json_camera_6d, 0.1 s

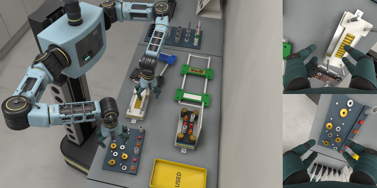R -120 201 1131, 0 66 75, 98 -15 14, 67, tips 19 -42 127, 19 42 127, -19 41 127, -19 -41 127. L 34 4 1368, -1 66 75, -99 12 -11, 67, tips 19 42 131, 19 -42 131, -19 -42 131, -19 41 131. Base. Camera 1115, 1 -66 -75
{"right": {"position": [-0.120, 0.201, 1.131], "rotation": [-0.203, -0.738, 0.643, 0.979, -0.150, 0.137], "gripper": 0.067, "thumb": [0.019, -0.042, 0.127], "index": [0.019, 0.042, 0.127], "middle": [-0.019, 0.041, 0.127], "ring": [-0.019, -0.041, 0.127]}, "left": {"position": [0.034, 0.004, 1.368], "rotation": [0.160, 0.742, -0.651, -0.987, 0.116, -0.110], "gripper": 0.067, "thumb": [0.019, 0.042, 0.131], "index": [0.019, -0.042, 0.131], "middle": [-0.019, -0.042, 0.131], "ring": [-0.019, 0.041, 0.131]}, "base": [0.000, 0.000, 0.000]}

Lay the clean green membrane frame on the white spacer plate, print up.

{"right": {"position": [-0.120, 0.201, 1.131], "rotation": [-0.203, -0.737, 0.644, 0.979, -0.150, 0.138], "gripper": 0.068, "thumb": [0.019, -0.042, 0.127], "index": [0.019, 0.042, 0.127], "middle": [-0.019, 0.042, 0.127], "ring": [-0.019, -0.042, 0.127]}, "left": {"position": [0.080, -0.003, 1.372], "rotation": [0.362, 0.702, -0.613, -0.932, 0.269, -0.243], "gripper": 0.068, "thumb": [0.019, 0.042, 0.131], "index": [0.019, -0.043, 0.131], "middle": [-0.019, -0.043, 0.131], "ring": [-0.019, 0.042, 0.131]}, "base": [0.000, 0.000, 0.000]}
